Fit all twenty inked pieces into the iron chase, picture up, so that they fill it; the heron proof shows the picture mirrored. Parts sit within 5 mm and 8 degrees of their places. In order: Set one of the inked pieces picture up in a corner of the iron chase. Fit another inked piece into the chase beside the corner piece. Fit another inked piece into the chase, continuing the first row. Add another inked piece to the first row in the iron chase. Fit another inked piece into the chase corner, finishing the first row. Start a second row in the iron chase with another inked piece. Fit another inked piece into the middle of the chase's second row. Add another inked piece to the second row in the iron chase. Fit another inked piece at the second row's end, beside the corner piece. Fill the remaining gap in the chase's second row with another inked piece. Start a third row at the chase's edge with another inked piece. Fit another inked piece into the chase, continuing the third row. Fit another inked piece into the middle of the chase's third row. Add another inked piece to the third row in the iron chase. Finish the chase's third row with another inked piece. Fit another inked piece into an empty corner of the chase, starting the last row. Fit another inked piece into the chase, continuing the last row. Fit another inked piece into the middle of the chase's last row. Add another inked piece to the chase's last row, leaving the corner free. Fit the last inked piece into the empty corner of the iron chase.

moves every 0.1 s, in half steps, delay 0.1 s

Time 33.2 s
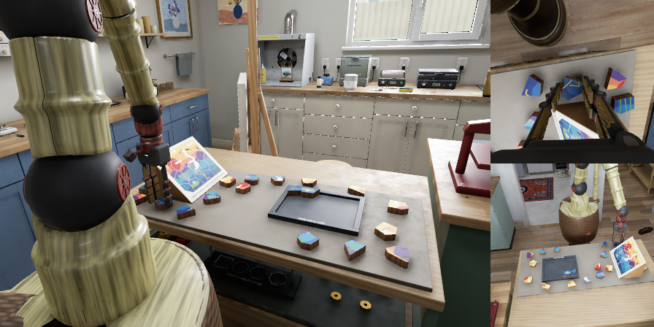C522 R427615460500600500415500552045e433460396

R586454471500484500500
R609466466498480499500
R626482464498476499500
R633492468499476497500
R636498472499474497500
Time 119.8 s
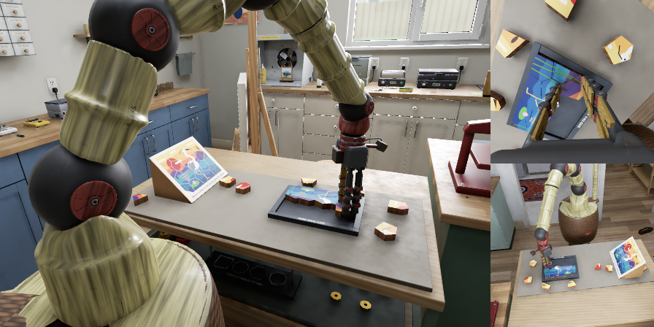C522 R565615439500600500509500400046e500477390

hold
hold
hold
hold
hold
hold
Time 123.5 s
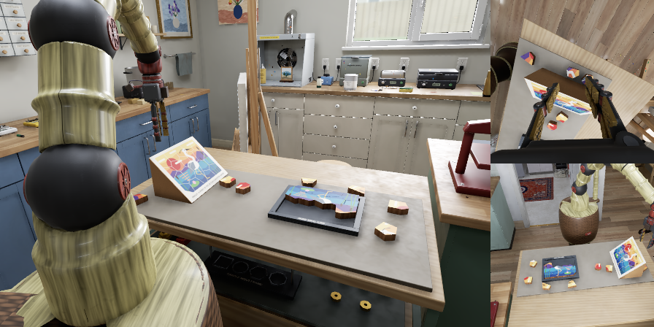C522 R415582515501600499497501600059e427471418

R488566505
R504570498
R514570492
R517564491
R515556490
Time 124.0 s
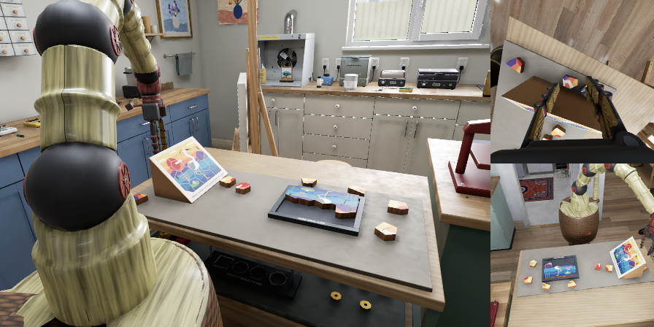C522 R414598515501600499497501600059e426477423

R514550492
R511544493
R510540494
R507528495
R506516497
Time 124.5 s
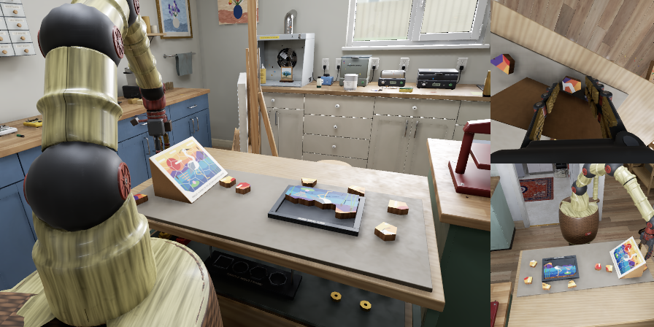C522 R417612514500600499497501600059e427483427

R505506496
hold
R502496497
hold
hold
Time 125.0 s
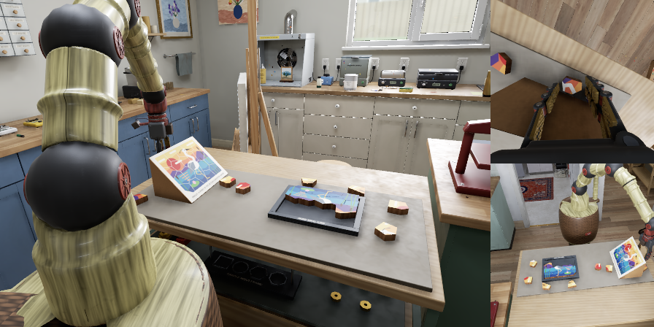C522 R417613514500600499497501600059e427483427

hold
hold
R504496498
hold
R504496498
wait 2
R502506497
R502514497500502500500
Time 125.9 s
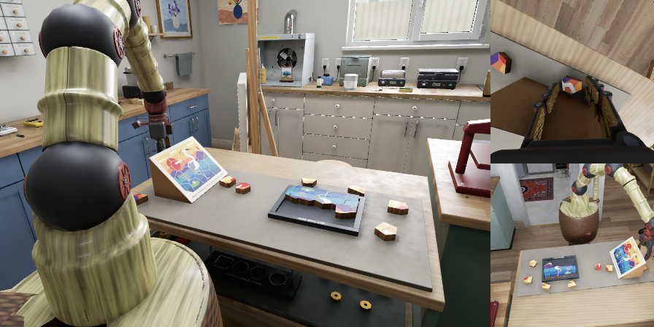C522 R418613514500600499497501600059e427483427

R503520495
R502516497
R502510497
R501502498
R501498498
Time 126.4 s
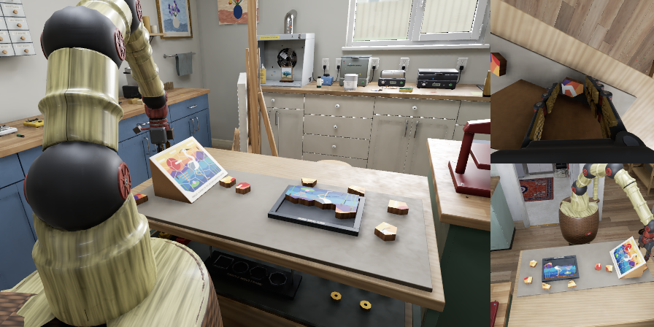C522 R418618514500600499498501600059e427486428

R501496498502500501480
hold
hold
hold
hold
hold
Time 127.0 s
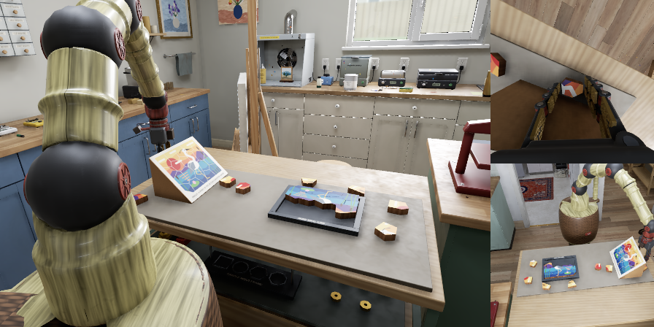C522 R418618514500600500498500600049e427485428

hold
hold
hold
hold
hold
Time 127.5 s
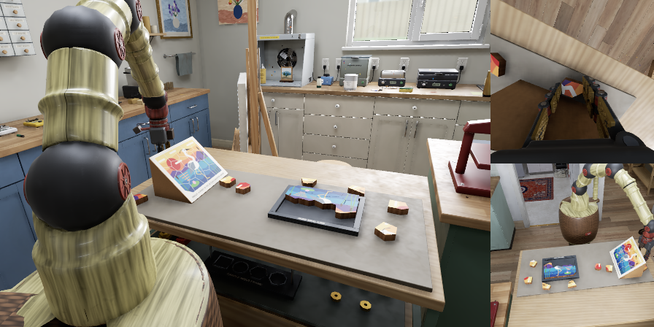C522 R418618514500600500498500600047e427485428

hold
R502486497
R501476498
R498460499
R497454498
R496448500
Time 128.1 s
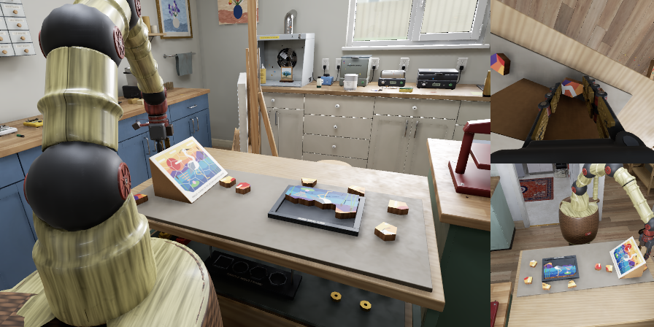C522 R417612514500600500498500600047e427482426

R496444500
R492436502
R489430503
R488424505
R489418503
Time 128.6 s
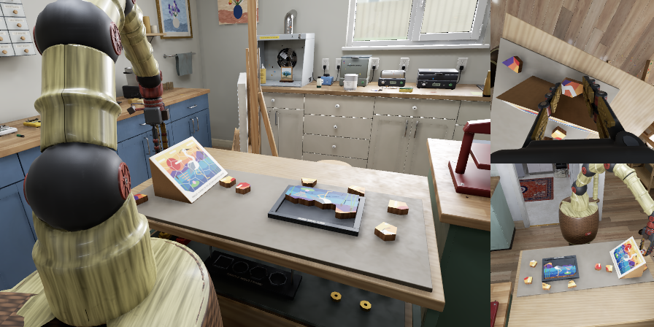C522 R415596515500600500498500600047e426476422

R493410501
R500408496
R519416488
R541432477
R567456462498498499500
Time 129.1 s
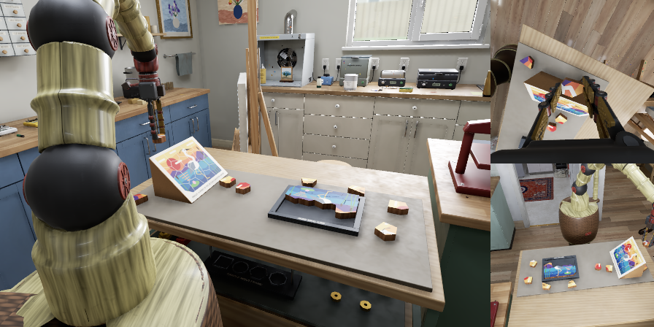C522 R417576514500600500498500600047e428468415

R592474451498492499500
R610492441498476499500
R619504437500456500500
R621512433500432500500
R621516433498412499500
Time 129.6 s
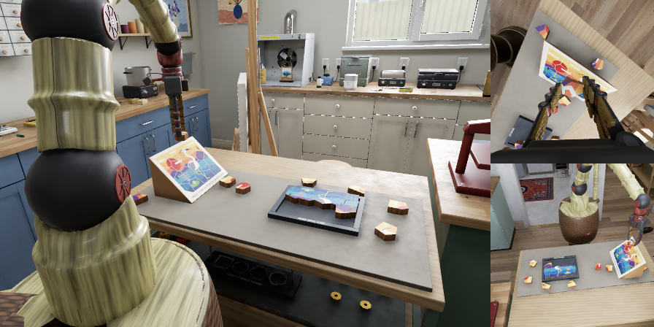C522 R440574502499600500477500597047e437461406

R620518435499402497500
R617520436499400497500
R617522436499398497500
R617522436499398497500
R619524437499398497500
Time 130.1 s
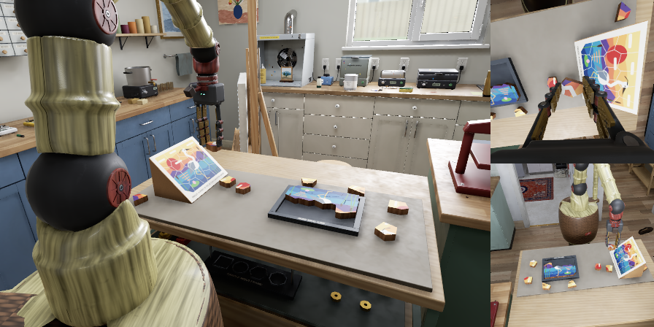C522 R473581484499600500408499539047e451457396

R616522437501398498500
R616524437501398498500
R616526435499398497500
R616526437499398497500
R616526437499398497500
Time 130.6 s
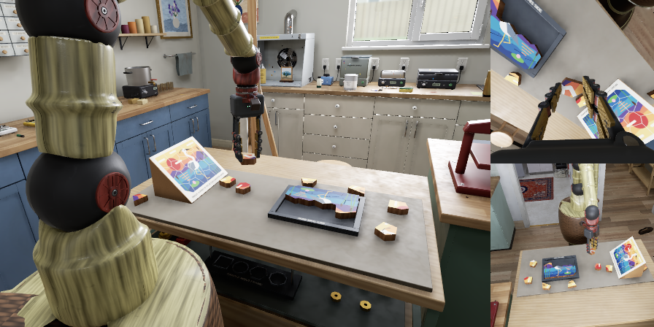C522 R499587470499600500408499461047e460457392

R616528437499398497500
R615530436499398497500
R614530438499400497500
R612532437501406498500
R607530441501424498500
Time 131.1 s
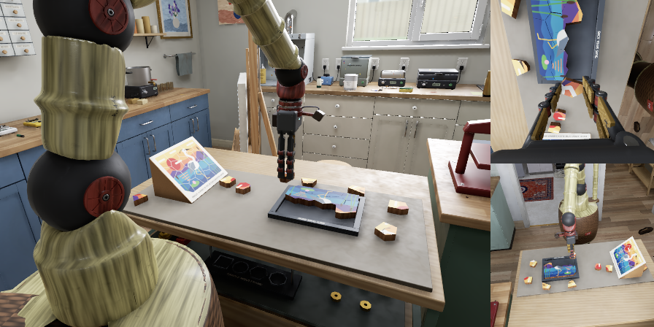C522 R531596453498600499478499402047e477462389

R598530445499444497500
R583530455500466496500
R569530463499482497500
R553528472
R540526479
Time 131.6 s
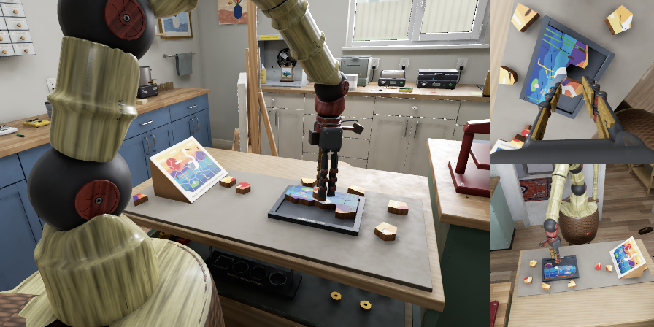C522 R552604442499600499507499400047e490469388

R521524487
R508516493501500498500
R499508497
hold
hold
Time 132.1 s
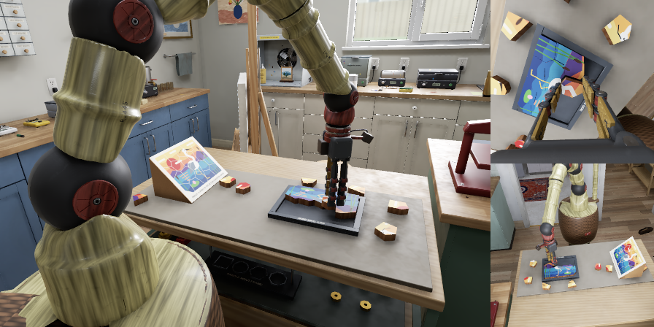C522 R555609440499600499507499400047e493471388

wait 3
R496496500
hold
R496496500
hold
hold
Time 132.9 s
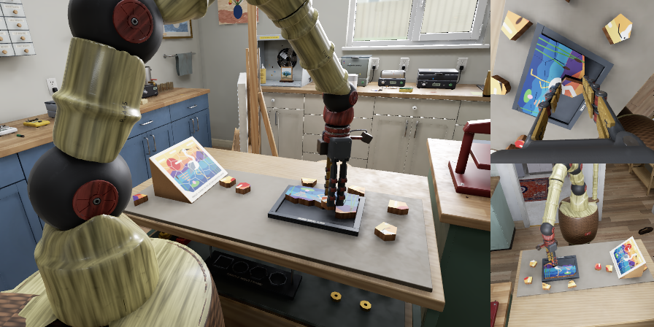C522 R554609440499600499507499400047e492471388

hold
R497498498
R497502498
R498506499
R498508499
R498508499
R500508500
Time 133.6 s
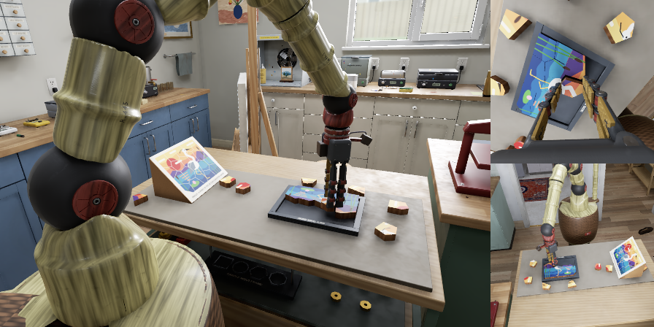C522 R554611440499600499507499400047e493472389

R502506501
R503504502
R502504501
R498504499
R497506498
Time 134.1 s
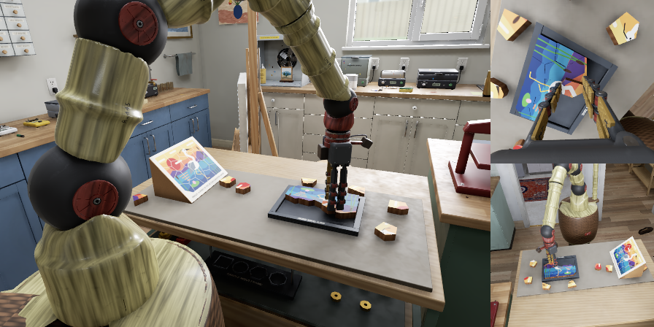C522 R555613441499600499507499400047e494474390

R497504498
R499504497
R499500497
hold
hold
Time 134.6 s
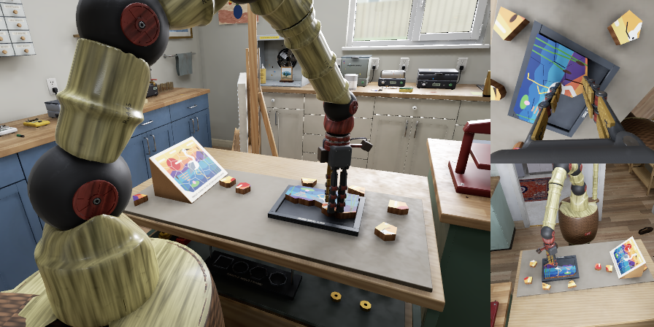C522 R555615441499600499507499400047e495475390

hold
R498496499500500500515
hold
hold
R497496498
hold
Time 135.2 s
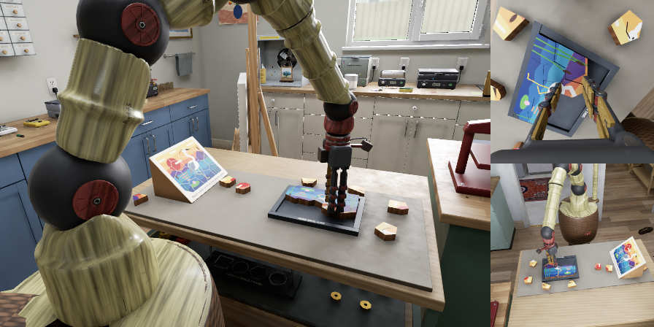C522 R555615441499600499507499400050e495475390

hold
hold
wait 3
R496484500501500498495
R492470502
R476456514
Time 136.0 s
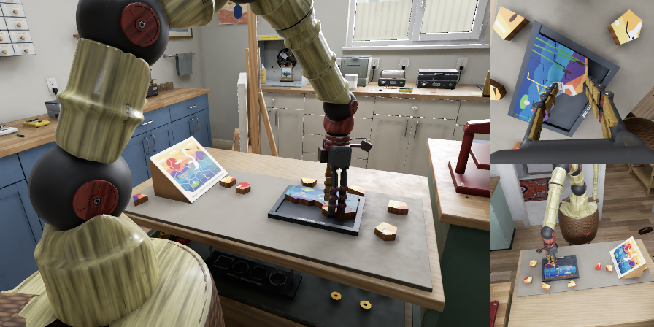C522 R555613441500600500507500400062e493473390

R452450528
R427448548500504500500
R407450562500508500500
R395454571499514502500
R389458573499520502500
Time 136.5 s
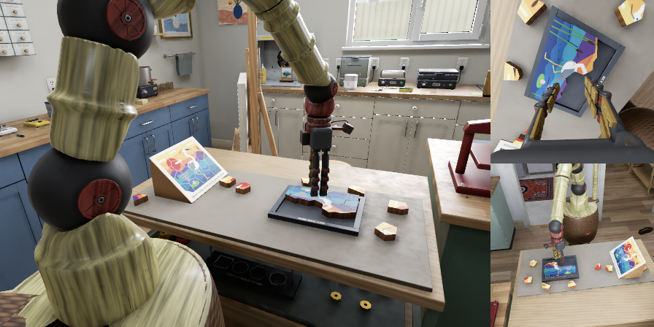C522 R539602452501600500503500400057e481466392

R388462575502524501500
R387464574502524501500
R386462575502524501500
R386466575501526503500
R387466576501526503500
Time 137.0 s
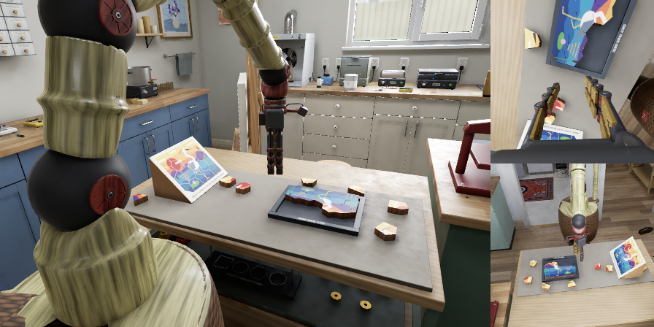C522 R511593471501600499483500402057e467462397

R387468576501526503500
R387468576502524501500
R386470575502524501500
R386472575502526501500
R386472578502526501500
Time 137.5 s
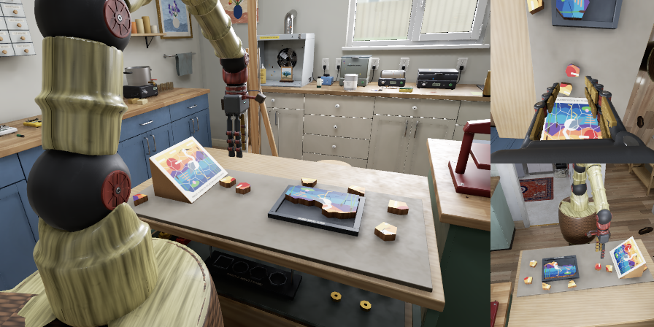C522 R483586490501600499462500408057e454463404

R387474576501526503500
R387476576501524503500
R387478576501524503500
R387480576502524501500
R390482575502520501500
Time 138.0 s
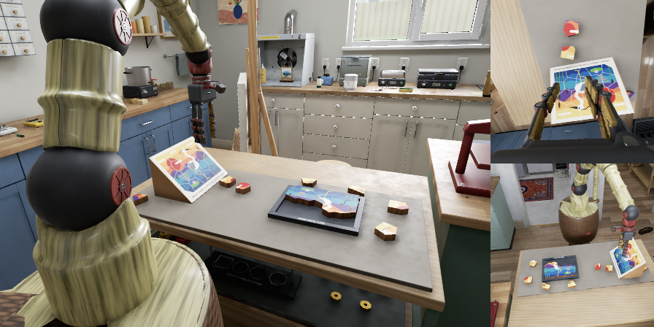C522 R457581508501600499444499417057e445467413

R393486570502516501500
R402492564
R412496558502504501500
R425504551
R435508546
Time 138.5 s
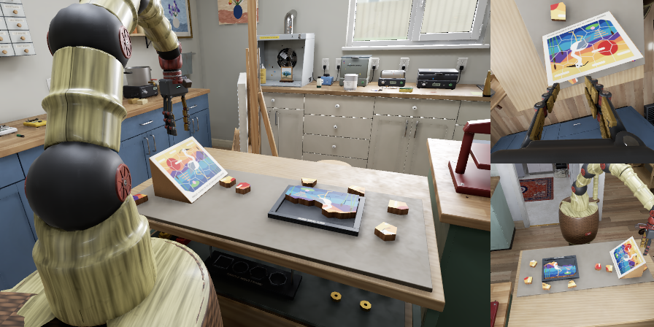C522 R429579528501600499434500425057e432479427

R449520533
R464530523
R485544510
R501552503
R509554496
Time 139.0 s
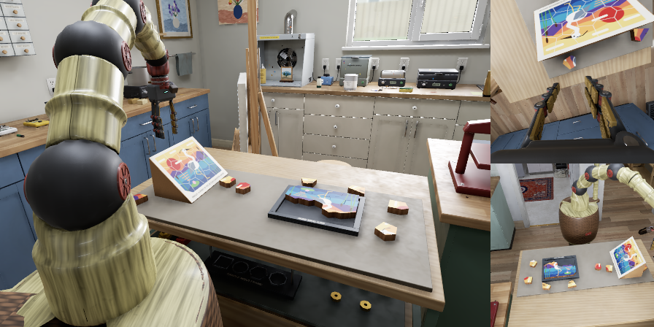C522 R419587535501600499434500425057e428488434

R509552492
R508542493
R507534495
R507526495
R505518496
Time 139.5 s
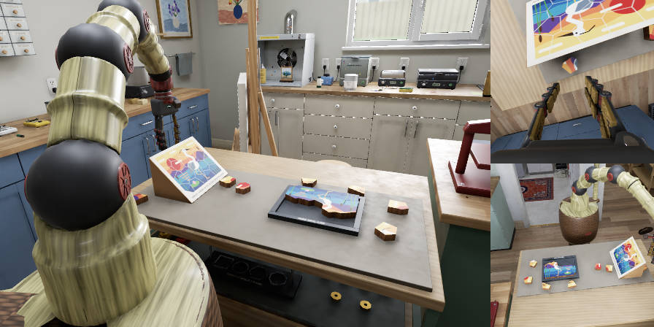C522 R420599534501600499435500424057e429491435

R504506498
hold
R502496497
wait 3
R502496497
R505496496
hold
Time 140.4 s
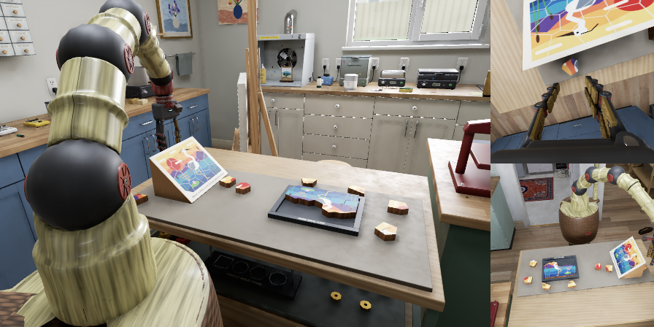C522 R421601534501600500435500424057e429492435

R505496496
hold
hold
hold
R505506496
R507518495
